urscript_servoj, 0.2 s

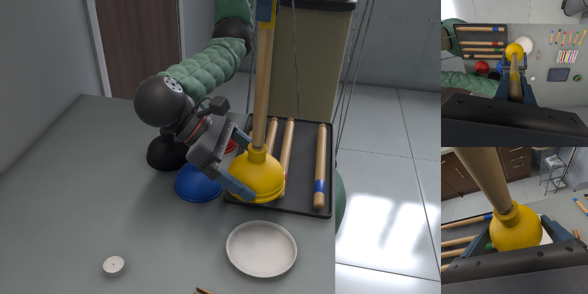R joints 25 -7 2 80 47 -101 100, 828 -13 142, -3 80 -59, 100 4 0, 106. L joints 83 24 -80 91 83 -97 -33, 826 -8 438, 0 1 -100, 99 -16 0, 21. Torso joints 899. Camera 1382 82 632, -76 -22 -61, -27 96 0
servoj([0.4397, -0.1232, 0.0375, 1.4003, 0.8271, -1.7667, 1.7440]) # right
rq_move(9) # right
servoj([1.4535, 0.4173, -1.3969, 1.5908, 1.4480, -1.6984, -0.5743]) # left
rq_move(205) # left
set_torso([0.899])

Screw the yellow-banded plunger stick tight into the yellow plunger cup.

servoj([0.4386, -0.1231, 0.0384, 1.3973, 0.8292, -1.7632, 1.7390]) # right
rq_move(32) # right
servoj([1.4555, 0.4173, -1.4046, 1.5870, 1.4576, -1.6906, -1.0324]) # left
rq_move(254) # left
set_torso([0.901])
